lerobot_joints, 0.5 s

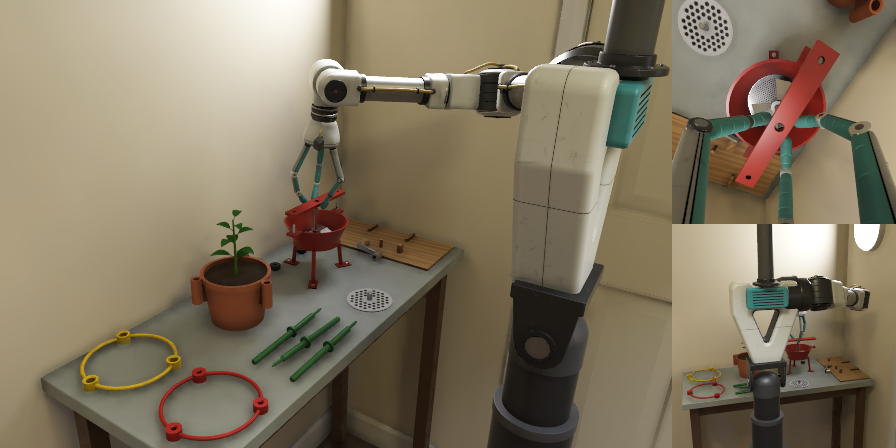R joints 71 54 -74 98 74 -88 44, 627 -332 1004, 11 -1 -99, 99 -2 11, 29, tips 0 -24 200, 15 12 198, -15 12 198. Torso joints 465. Base. Camera -114 751 1488, 49 -78 -38, -84 -54 2
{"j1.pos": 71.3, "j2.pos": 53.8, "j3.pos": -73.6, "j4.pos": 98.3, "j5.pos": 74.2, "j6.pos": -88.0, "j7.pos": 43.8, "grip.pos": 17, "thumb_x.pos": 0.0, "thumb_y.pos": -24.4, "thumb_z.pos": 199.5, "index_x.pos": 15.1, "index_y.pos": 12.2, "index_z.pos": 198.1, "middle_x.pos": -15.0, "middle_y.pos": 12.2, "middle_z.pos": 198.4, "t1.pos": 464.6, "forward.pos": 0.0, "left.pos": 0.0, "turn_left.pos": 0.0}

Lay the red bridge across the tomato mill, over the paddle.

{"j1.pos": 70.7, "j2.pos": 53.4, "j3.pos": -74.0, "j4.pos": 98.0, "j5.pos": 73.6, "j6.pos": -87.4, "j7.pos": 43.3, "grip.pos": 8, "thumb_x.pos": 0.0, "thumb_y.pos": -14.7, "thumb_z.pos": 197.3, "index_x.pos": 10.0, "index_y.pos": 6.0, "index_z.pos": 196.8, "middle_x.pos": -10.3, "middle_y.pos": 6.0, "middle_z.pos": 196.6, "t1.pos": 464.6, "forward.pos": 0.0, "left.pos": -0.1, "turn_left.pos": 0.0}
